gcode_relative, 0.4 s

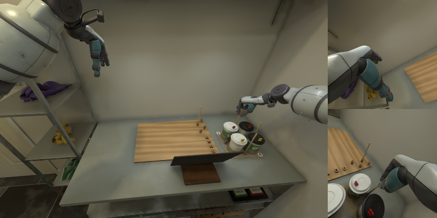R 772 -618 203, 9 7 -99, 87 49 11, 0, tips 21 49 153, 24 71 155, 9 56 79. L 743 196 562, 0 0 -100, -100 0 0, 119, tips 22 14 152, 30 -130 154, 6 -130 154. Base. Camera 139 -10 747, 81 -10 -58, -12 -99 0

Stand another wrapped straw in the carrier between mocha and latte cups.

T1 G91 G1 X-0.6 Y0.0 Z-23.5 A0.0 B0.0 C0.0 S0.4
